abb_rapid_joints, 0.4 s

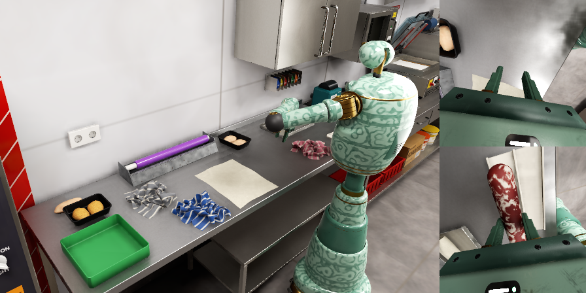R joints 31 77 -49 106 102 -92 -33, 349 -441 128, -1 1 -100, -100 7 1, 37. L joints 69 54 -84 125 94 -101 13, 373 213 178, 17 -1 -99, -99 0 -17, 41. Torso joints 549. Base. Camera -732 1690 1105, 64 -59 -48, -67 -75 3
T_ROB_R: MoveAbsJ [31.4,77.0,-48.7,106.2,101.8,-91.8,-32.5], vmax, fine, tool0;
T_ROB_R: g_MoveTo 37.4;
T_ROB_L: MoveAbsJ [68.5,54.2,-84.1,125.4,94.4,-101.1,12.8], vmax, fine, tool0;
T_ROB_L: g_MoveTo 41.3;
Set_torso [548.7];
Set_base [0.0,0.0,0.0];

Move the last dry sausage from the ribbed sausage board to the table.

T_ROB_R: MoveAbsJ [31.5,77.0,-48.7,106.3,101.8,-92.0,-32.4], vmax, fine, tool0;
T_ROB_R: g_MoveTo 34.4;
T_ROB_L: MoveAbsJ [68.5,54.3,-84.1,125.4,94.4,-101.0,12.7], vmax, fine, tool0;
Set_base [-3.1,26.2,0.0];
